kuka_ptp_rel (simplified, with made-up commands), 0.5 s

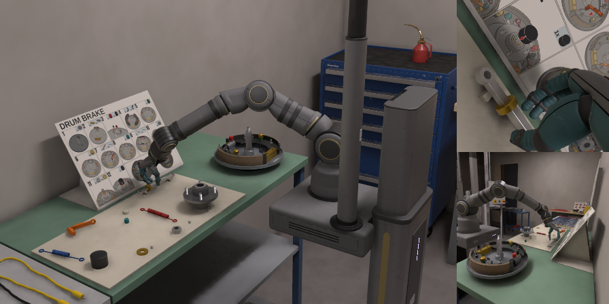R joints -12 54 30 70 -72 52 64, 602 222 895, 0 -26 -97, 100 1 -1, 24, tips 13 21 105, 20 57 105, 5 57 105. Torso joints 547. Base. Camera -597 1422 1689, 55 -74 -38, -81 -58 -3

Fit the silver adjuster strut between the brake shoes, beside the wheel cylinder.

PTP_REL {A1 -0.13, A2 0.21, A3 -0.28, A4 0.05, A5 -0.13, A6 -0.27, A7 0.29}
GRIP(23.7)
